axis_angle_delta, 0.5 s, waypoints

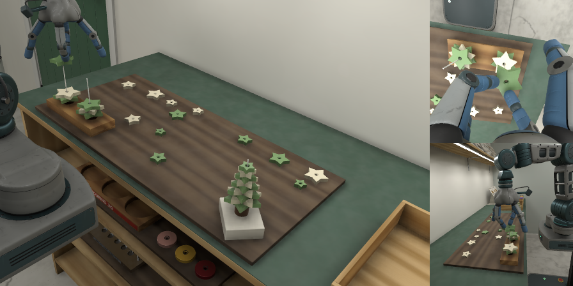R 356 323 190, 0 0 -100, 59 80 0, 19, tips 0 -18 157, 97 0 156, 0 20 158, -98 0 155. Base. Camera -202 -710 639, 64 54 -54, 67 -74 6

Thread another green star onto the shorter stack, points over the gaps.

position: 0.0 0.0 -3.2; gripper: 0.4; thumb: 0.0 2.3 -1.4; index: 0.0 0.0 0.0; middle: 0.0 -3.4 -2.3; ring: 0.0 0.0 0.0
base: 0.0 0.0 0.0
